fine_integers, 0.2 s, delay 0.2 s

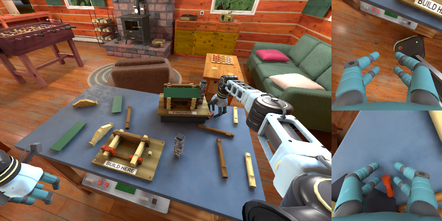R 562 -540 18, 8 1 -100, -99 -14 -8, 30, tips 19 -23 131, 19 23 131, -19 23 131, -19 -23 131. L 381 243 140, 0 0 -100, -37 -93 0, 31, tips 18 24 131, 19 -23 131, -19 -24 131, -19 24 131. Base. Head -23 42. Camera 131 -33 572, 68 -29 -67, -39 -92 0
56186,-54026,1783,-23246,20142,-835,3035,1865,-2322,13073,1857,2334,13108,-1857,2312,13117,-1857,-2349,13127,38073,24302,13984,-30839,5967,-49,3115,1846,2389,13127,1857,-2347,13098,-1857,-2392,13091,-1857,2372,13064,0,0,0,-4006,7321

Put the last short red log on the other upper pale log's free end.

56168,-54057,1747,-23252,20146,-839,2062,1865,-1922,13073,1857,1834,13108,-1857,1812,13117,-1857,-1849,13127,38070,24303,13986,-30848,5968,-45,3142,1848,2396,13087,1857,-2384,13059,-1857,-2356,13084,-1857,2456,13058,6,-16,3,-4001,7321
